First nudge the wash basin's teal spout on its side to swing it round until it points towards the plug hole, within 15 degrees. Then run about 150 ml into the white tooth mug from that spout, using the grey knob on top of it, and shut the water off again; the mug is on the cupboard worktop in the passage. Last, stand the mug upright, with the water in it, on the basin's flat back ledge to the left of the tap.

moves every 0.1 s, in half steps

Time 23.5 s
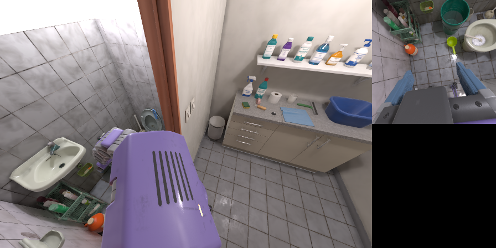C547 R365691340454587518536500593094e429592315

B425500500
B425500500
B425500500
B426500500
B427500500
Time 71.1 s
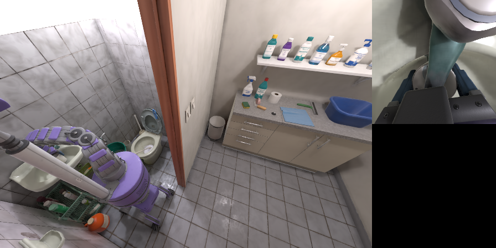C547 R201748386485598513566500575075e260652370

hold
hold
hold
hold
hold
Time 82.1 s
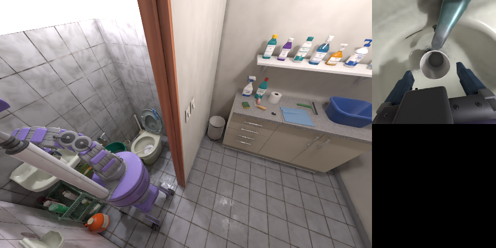C547 R210736376483598512555500584094e263633356

hold
hold
hold
hold
hold
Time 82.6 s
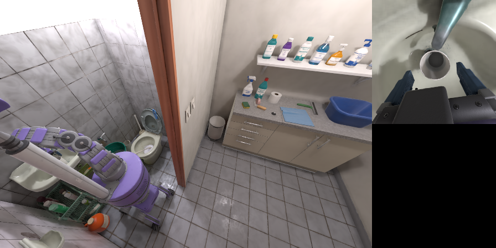C547 R210736376483598512555500584094e263633356

hold
hold
hold
hold
hold
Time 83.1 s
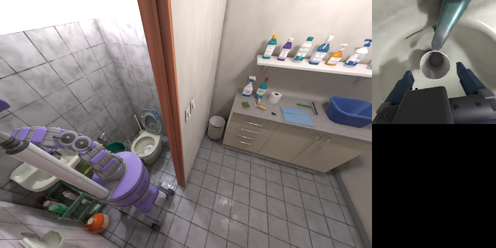C547 R210736376483598512555500584094e263633356

hold
hold
hold
R501508502
R497522503
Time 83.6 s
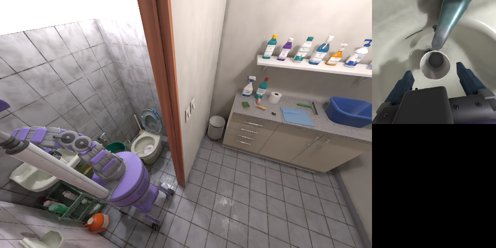C547 R210737376483598512555500584094e263634356

R494538507
R491546510
R493544509
R498540505
R501530504
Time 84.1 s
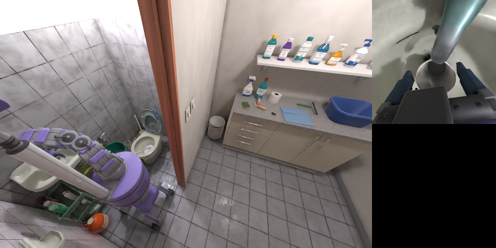C547 R207749377483598511554500584094e259644359

R501516502
R503504501
hold
hold
R500496500
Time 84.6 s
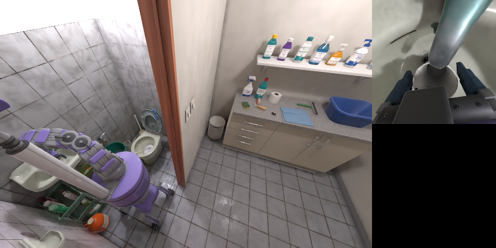C547 R208752377483598511555500584094e259646360

R500496500500500500497
hold
hold
R503498501499500503497
hold
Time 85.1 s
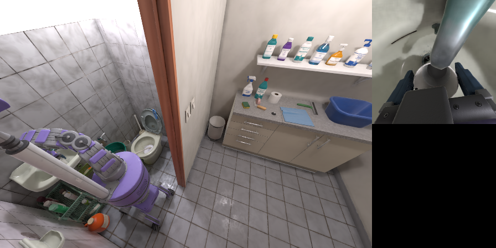C547 R207752377482598511554500584088e259646360

R503496501500500500497
hold
R503496501500500500497
hold
R503496501500500500497
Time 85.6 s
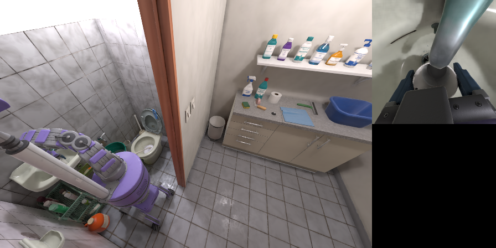C547 R207752377483598511554500584082e259646360

hold
R503498501500500500497
hold
R502498499500500500497
hold
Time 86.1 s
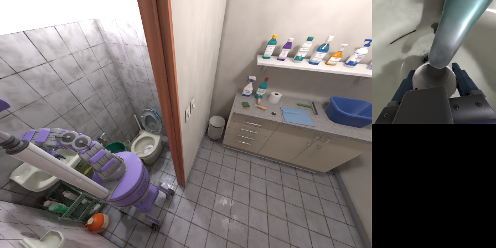C547 R207752377483598511554500584076e259646360

hold
hold
hold
R503496501
R502488499
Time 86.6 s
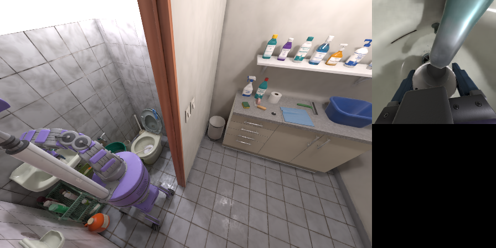C547 R207752377483598511554500584076e259646360

R503474497
R504454494
R505436490
R501428485500498500500
R495424482500494500500
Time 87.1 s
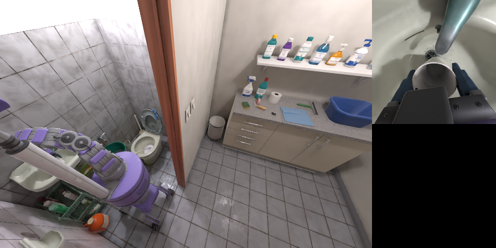C547 R208740375482598511554500584076e262637356

R487422482500492500500
R477424479500490500500
R472432477500490500500
R463440476498490501500
R452456476498488501500
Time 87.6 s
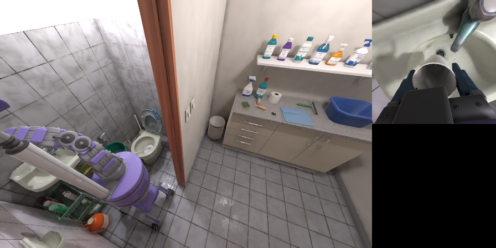C547 R202722369481598510547500588076e263627353

R441476475500486500500
R434490474500488500500e459556522
R432494475500490500500
R440500482498492501500
R451502489499494503500
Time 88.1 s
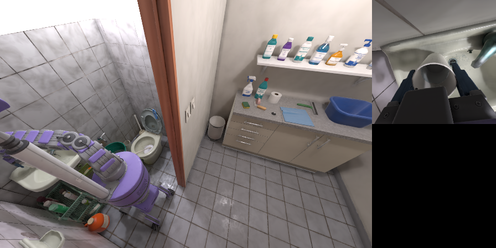C547 R183718361481598508537500593076e253641358

R466502496
R480498499501500502497
R496498500500500500497
hold
R503496503501500502497
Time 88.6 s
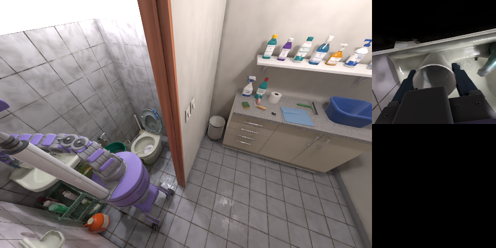C547 R178719361481598507536500593075e249648359

hold
hold
hold
hold
hold
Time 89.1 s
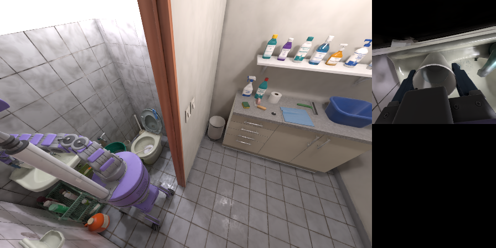C547 R178719361480598508536500593075e249648359

R504494500
hold
hold
hold
R507498497496500501500
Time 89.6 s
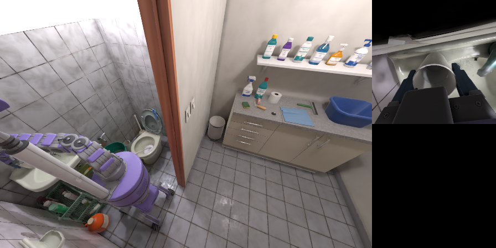C547 R178719361480598508536500593075e249647359

R511500496494500502500
R508502499496500501500
R503506501
R495506504
R491500505
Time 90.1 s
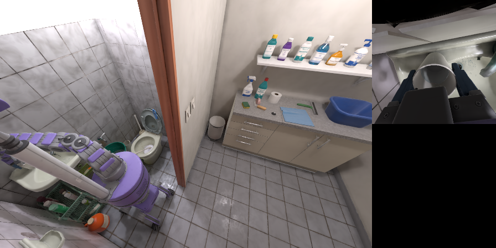C547 R178721361480598505536503593075e250647360

R491500505
R493500505
hold
hold
hold
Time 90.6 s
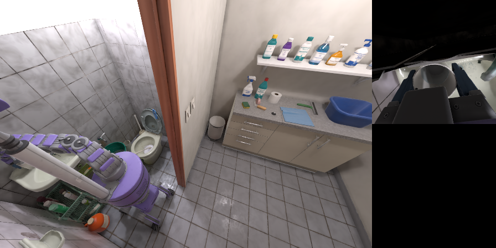C547 R176722361480598505536503593075e248651360

hold
hold
R503498501500500500519
hold
hold
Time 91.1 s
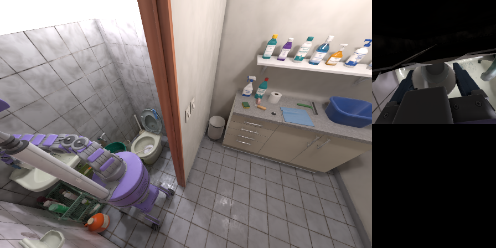C547 R176722362480598505536503593084e248651360

hold
hold
hold
R504492500
R506482498
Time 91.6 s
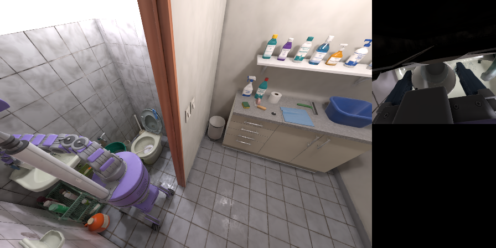C547 R177722361480598505536502593094e248651360

R507468497
R512454498
R522442496
R533434492e525448497
R544436487e537446496
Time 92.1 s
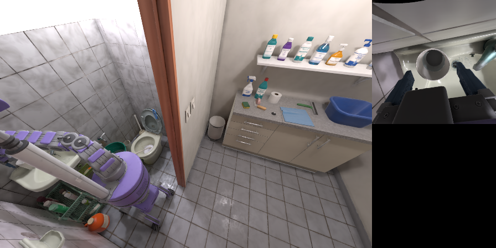C547 R181710360479598505536502593094e253639359

R556452485e545444489
R564460484e551438476
R566460483
R564462484
R551470487
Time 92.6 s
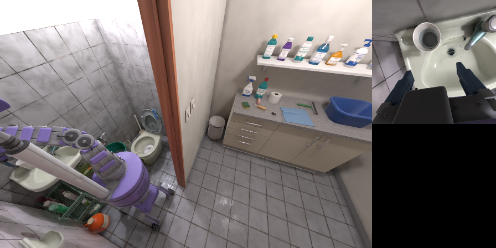C547 R197699356479598505536503593094e267621350

R533482492
R516494498
R506494500
hold
hold
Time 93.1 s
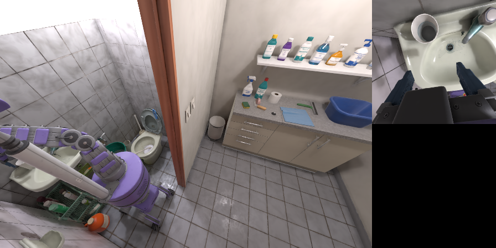C547 R201697355480598505536502593094e271617347

hold
hold
hold
hold
hold
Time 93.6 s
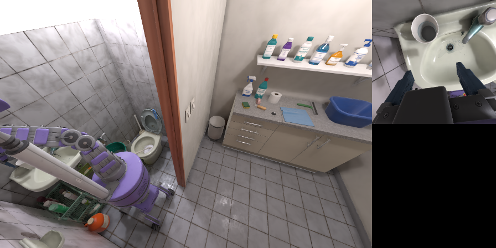C547 R201697355480598505536502593094e271617347

hold
hold
hold
hold
hold
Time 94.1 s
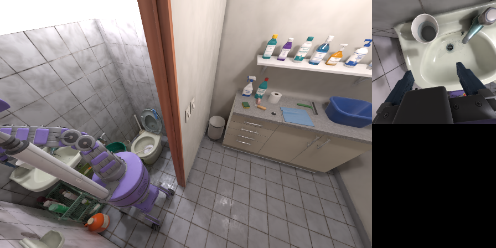C547 R201697355480598505536502593094e271617347

R503498501498500501500
hold
hold
hold
hold
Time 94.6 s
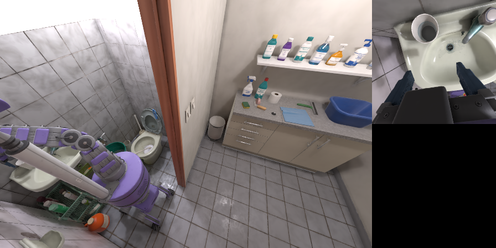C547 R201697355480598505536503593094e271617347

done
